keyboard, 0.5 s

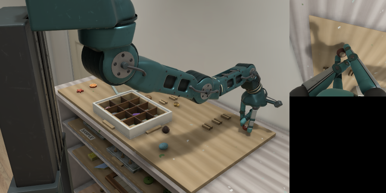R 422 631 1011, -3 100 -1, -94 -4 -35, 41, tips 0 35 135, 25 14 164, -20 11 163. Base. Camera 694, 0 45 90, 100 1 0

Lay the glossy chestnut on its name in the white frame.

> r6 w1 x15
